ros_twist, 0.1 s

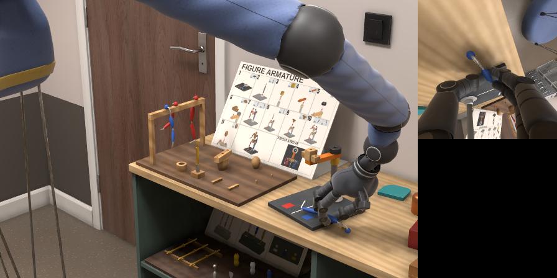R 633 -615 40, 15 49 -86, -71 66 25, 9, tips 0 -15 177, 15 12 179, -15 22 178. Base. Camera -769 -1289 825, 75 56 -35, 60 -80 -1

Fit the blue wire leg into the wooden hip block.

twist: {linear: {x: 0.001, y: 0.000, z: 0.038}, angular: {x: 0.00, y: 0.00, z: 0.00}}
gripper: {position: 0.000}
thumb: {thumb_x: 0.000, thumb_y: 0.000, thumb_z: 0.000}
index: {index_x: 0.000, index_y: 0.000, index_z: 0.000}
middle: {middle_x: 0.000, middle_y: 0.000, middle_z: 0.000}
cmd_vel: {linear: {x: 0.000, y: 0.000}, angular: {z: 0.00}}
